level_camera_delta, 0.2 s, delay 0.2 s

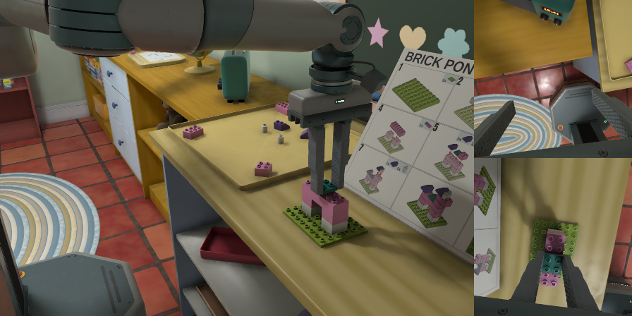R 139 358 682, 0 100 0, -91 0 -41, 31. L -253 125 1427, 0 100 0, 41 0 -91, 128. Base. Camera 442, -2 41 91, 100 5 0

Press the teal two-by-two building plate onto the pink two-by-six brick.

R500515500500499500470 L499500500500500500500 B500500500
